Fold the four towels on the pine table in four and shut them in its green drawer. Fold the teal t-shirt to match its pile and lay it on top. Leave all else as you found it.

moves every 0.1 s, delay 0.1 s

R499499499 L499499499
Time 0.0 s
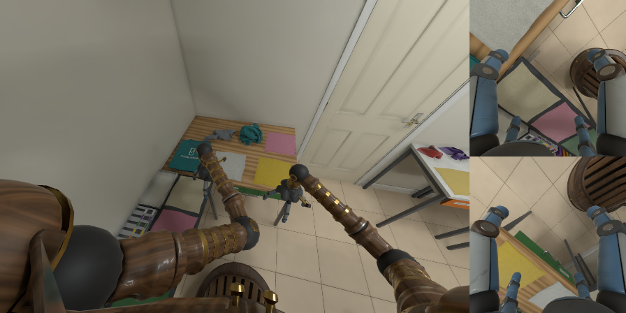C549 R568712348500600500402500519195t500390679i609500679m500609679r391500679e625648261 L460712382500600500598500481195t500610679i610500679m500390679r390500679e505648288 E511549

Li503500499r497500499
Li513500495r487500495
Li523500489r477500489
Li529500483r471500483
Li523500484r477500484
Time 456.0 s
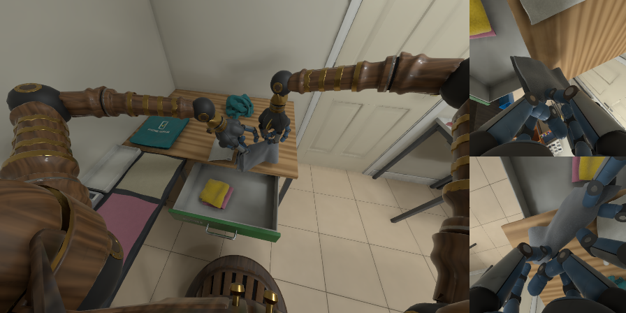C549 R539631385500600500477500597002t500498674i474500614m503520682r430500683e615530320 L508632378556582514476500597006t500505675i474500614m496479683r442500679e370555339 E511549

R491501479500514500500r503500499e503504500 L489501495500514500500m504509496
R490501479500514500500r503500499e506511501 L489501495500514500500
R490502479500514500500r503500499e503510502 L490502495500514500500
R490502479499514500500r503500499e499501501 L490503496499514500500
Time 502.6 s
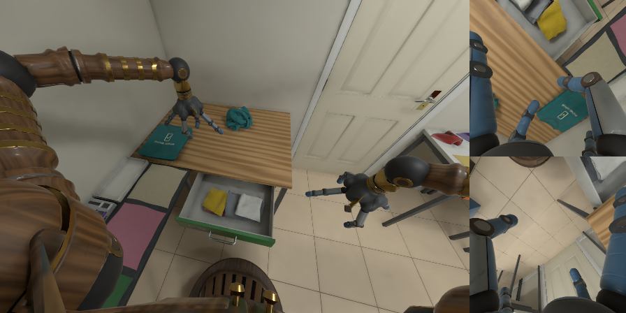C549 R607652319503599517519483597160t500410679i645500658m500590678r354500658e667538239 L446626403500600500477500403060t500540679i644500660m500460679r354500658e371533335 E511549

R462521501499500500500
R461521501499501500500
R461521501
R461521501499500500500e491531547
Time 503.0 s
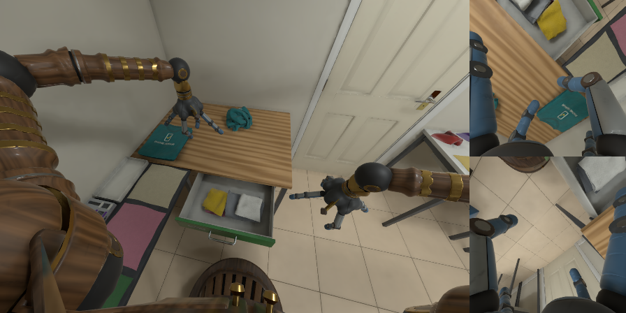C549 R591662320503599516520484597160t500410679i645500658m500590678r354500658e666551257 L447626403500600500477500403060t500540679i644500660m500460679r354500658e371533334 E511549

R461521500499500500500e487532547
R462521501e486534543
R462521500500501500500e483534541 Le502503503
R462520499e480533541
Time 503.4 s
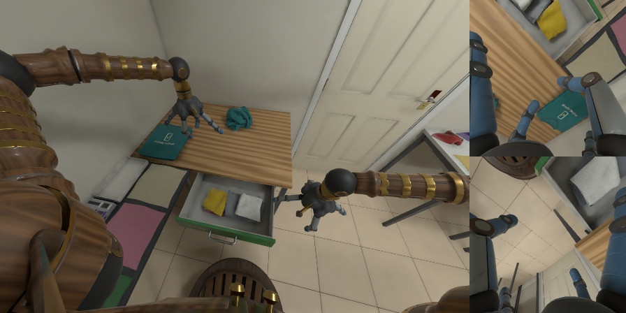C549 R574671321504599514521485597160t500410679i645500658m500590678r354500658e660564277 L447626403500600500477500403060t500540679i644500660m500460679r354500658e371533334 E511549

R463519497e479534536
R464518495e480531532
R465516493502500500500e477531530
R465515491e476531528
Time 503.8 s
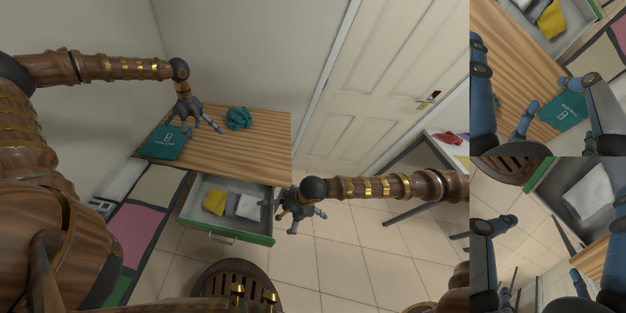C549 R558680320504599515522485596160t500410679i645500658m500590678r354500658e650579292 L447626403500600500477500403060t500540679i644500660m500460679r354500658e371533334 E511549

R465515490502500500500e475531526
R465515490503500500500e472531525
R466515490e470530523
R468515491502499500500e470527521
